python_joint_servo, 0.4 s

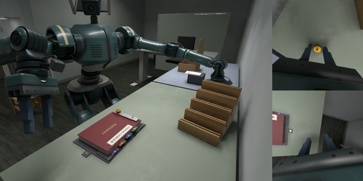R joints 60 79 -47 110 -112 89 -9, 467 -446 184, 40 -20 -90, 51 -77 39, 46. L joints 79 33 -87 34 -93 81 -44, 612 399 15, 0 0 -100, -70 -71 0, 38. Torso joints 326. Base. Camera 849 -502 410, -64 66 -39, 72 70 1
right.servo_j([1.054, 1.374, -0.829, 1.925, -1.958, 1.554, -0.161])
right.gripper.move(0.046)
left.servo_j([1.381, 0.582, -1.517, 0.593, -1.617, 1.407, -0.766])
left.gripper.move(0.038)
torso.move(0.326)
base.move(0.000, 0.000, 0.000)

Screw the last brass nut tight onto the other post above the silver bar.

left.servo_j([1.380, 0.581, -1.517, 0.592, -1.617, 1.405, -0.766])
left.gripper.move(0.001)
